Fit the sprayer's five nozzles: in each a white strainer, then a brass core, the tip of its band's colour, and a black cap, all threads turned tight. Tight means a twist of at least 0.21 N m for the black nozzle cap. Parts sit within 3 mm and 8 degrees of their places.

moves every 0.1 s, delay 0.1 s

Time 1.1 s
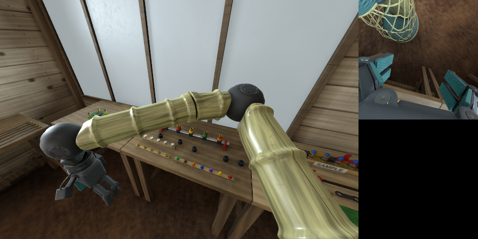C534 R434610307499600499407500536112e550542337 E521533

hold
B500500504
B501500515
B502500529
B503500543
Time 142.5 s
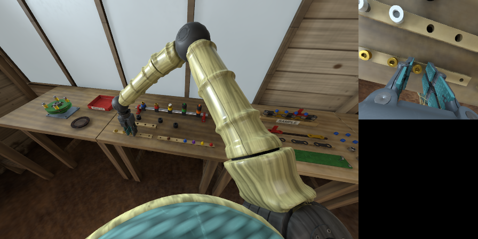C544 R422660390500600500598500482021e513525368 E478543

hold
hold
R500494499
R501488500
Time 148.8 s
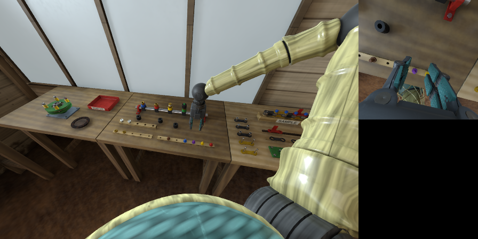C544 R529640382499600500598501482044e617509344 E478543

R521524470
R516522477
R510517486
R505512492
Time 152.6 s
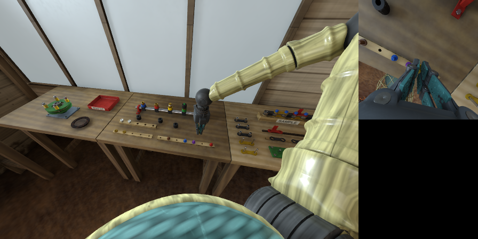C544 R531641380500600500600500506007e622511343 E478543

R471477539500485501500
R470480540500485500500
R469484540500485500500
R468486541500485500500
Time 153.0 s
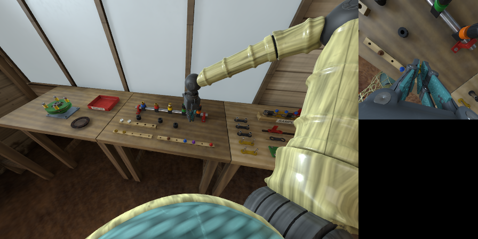C544 R518631397500600500596500529007e611510349 E478543

R469489542501485500500
R469491542501485501500
R469494542501485501500
R469496542501485500500
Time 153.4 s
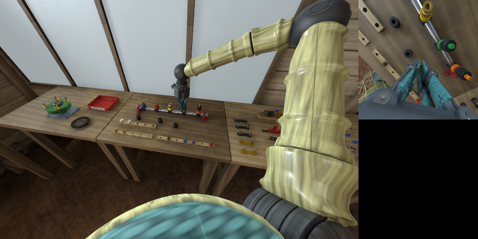C544 R505627415500600499587500550007e598513358 E478543

R468499543501485500500
R469501542501485501500
R474505536501485501500
R480507528501485500500
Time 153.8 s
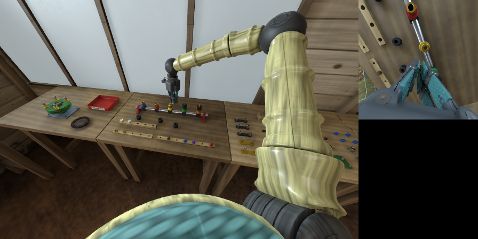C544 R491627434500600499573500568007e583519367 E478543

R486508520501485500500
R491507512501486500500
R496505506501490500500
R499503502501494500500
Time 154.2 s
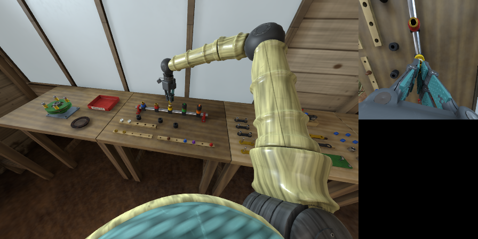C544 R485630441500600499556500583007e574526372 E478543

hold
R500500500
hold
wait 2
R499503500
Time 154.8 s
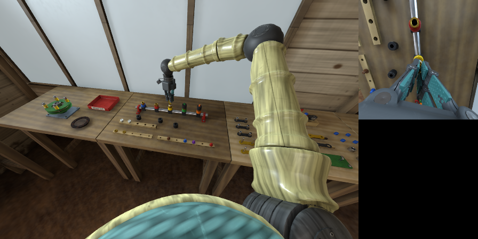C544 R485631442500600500554500584007e574527373 E478543

R499507500500500501500
R499508500
R500507500
R500505500
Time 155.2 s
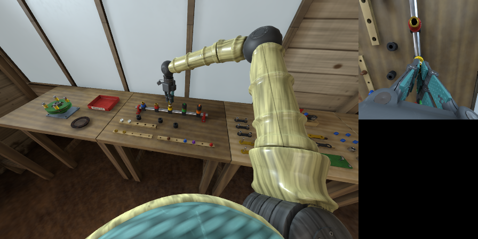C544 R485633442500600500554500584007e574529373 E478543

R500503500
hold
hold
R499500499
hold
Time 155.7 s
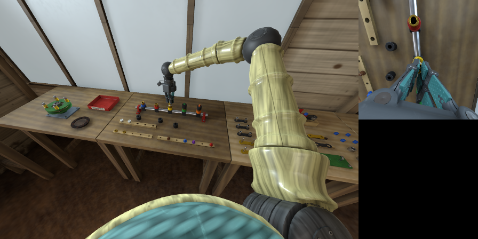C544 R485635442499600500554500584007e574529374 E478543

hold
R500500500
R500500500500500500537
R500499500
hold
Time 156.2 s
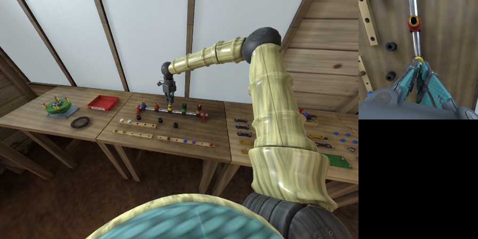C544 R485635442499600500554500584010e574529374 E478543

R499498500
R499497499
R500491499
R501484498500499500500
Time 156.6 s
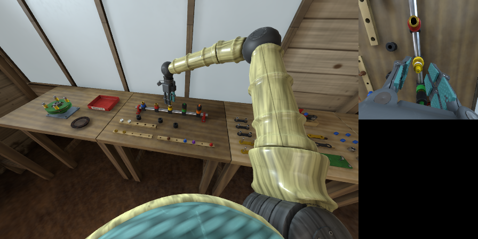C544 R485634442499600500554500584044e574529374 E478543

R503480490500493500500
R506482480500487499500
R509491470500484499500
R511502464500483500500
